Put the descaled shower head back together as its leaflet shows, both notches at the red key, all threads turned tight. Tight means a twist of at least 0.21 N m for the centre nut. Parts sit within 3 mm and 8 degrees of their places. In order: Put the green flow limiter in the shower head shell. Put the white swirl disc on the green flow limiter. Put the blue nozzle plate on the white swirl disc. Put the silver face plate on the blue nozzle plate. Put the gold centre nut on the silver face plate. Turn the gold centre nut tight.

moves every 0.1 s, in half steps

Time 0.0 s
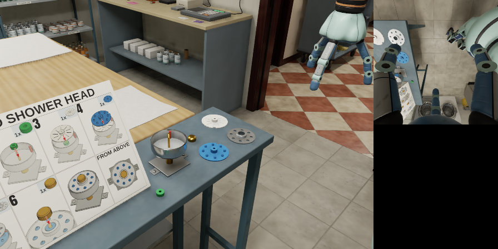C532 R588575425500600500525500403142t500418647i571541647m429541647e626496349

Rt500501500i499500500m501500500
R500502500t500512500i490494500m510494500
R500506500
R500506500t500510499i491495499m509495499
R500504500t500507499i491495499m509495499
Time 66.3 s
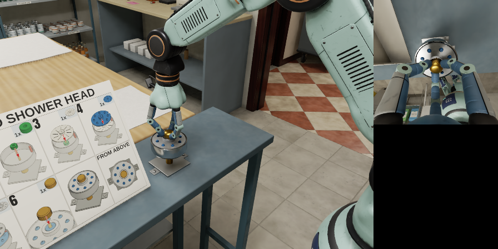C532 R489621431500600500599500515021t500482647i516510646m483509646e549516386

R503498501500608500500t500499500i500499500m501500500
R502498499500584500500t500498500i502501500m498501500
R500500500500540500500t500496500i503502500m497502500
Rt500491500i508505500m493504500
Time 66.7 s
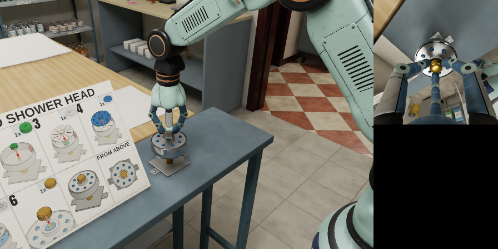C532 R489621432499600500591501458028t500478647i519511646m481510647e549516386

Rt500491499
Rt500495499i504502500m496503500
hold
R500500500499474498500t500501500
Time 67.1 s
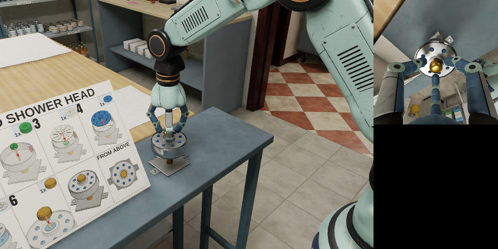C532 R489621432500600500592500460041t500471646i525514646m476514647e549516386

R500498500500426500500
R500498500500394500500
R502498499502386499500
R500500500501384502500
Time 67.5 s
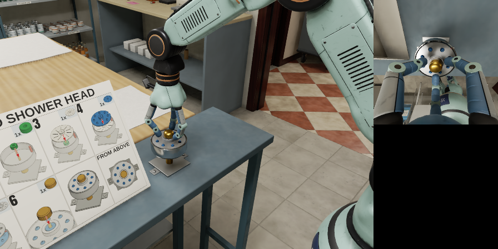C532 R489620431500600500593500537041t500472647i525514646m476514647e549516386

R500500500500382500500
R500500500500382500500
R500500500500384500500
R500500500500384500500
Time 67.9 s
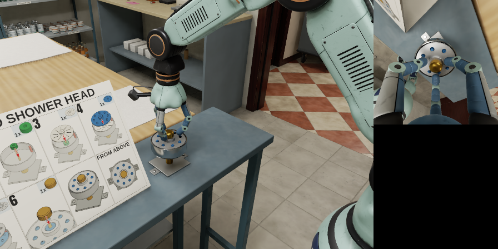C532 R489620432500600500529500596041t500472647i525514646m476514647e549516386

R500500500500384500500
R500500500501382502500
R500500500501382502500
R500500500500384500500
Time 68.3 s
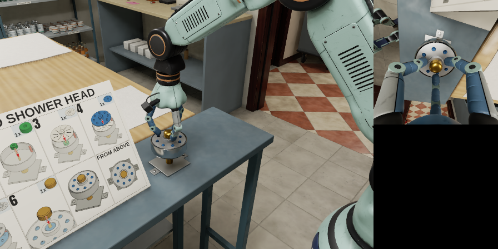C532 R489620431499600500443500582041t500472647i525514646m476514647e549516386

R500500500502384499500
R498500501502384499500
R500500500500382500500
R500500500500382500500
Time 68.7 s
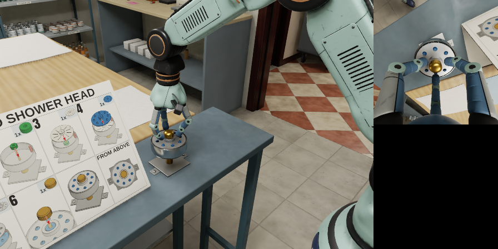C532 R489620432500600500400500507041t500472647i525514646m476514647e549516386

R500500500500384500500
R500500500500384500500
R500500500502382499500
R500500500502384499500
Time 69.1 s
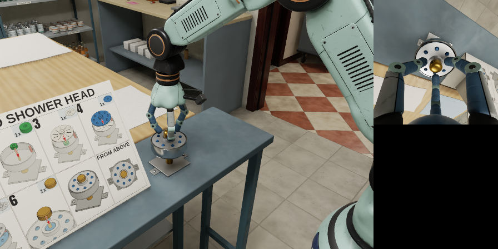C532 R489620432500600500432500427041t500472647i525514646m476514647e549516386

R500500500500382500500
R500500500500382500500
R500500500501384502500
R500500500501382502500t500505500i496498500m504498500
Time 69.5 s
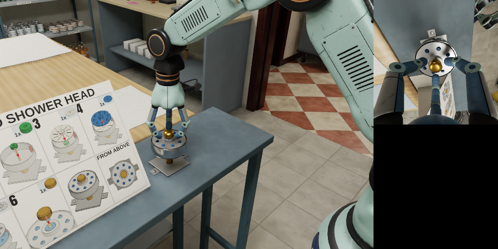C532 R489620432500600500503500400041t500472647i525514646m476514647e549516386

R500500500502382499500
R500500500502410499500t500505500i496498500m504498500
R500500500500456500500t500505500i496498500m504497500
Rt500505500i496498500m504497500
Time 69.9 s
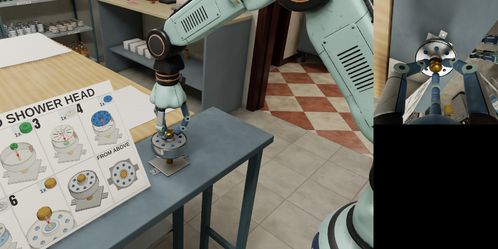C532 R489620432500600500563500422028t500479647i520511647m481511647e549516386

Rt500505500i496498500m504497500
Rt500500499i496498500m505498500
R500500500500526500500t500502499i499499499m502499499
R500502500500570500500t500507497i493496496m508496496
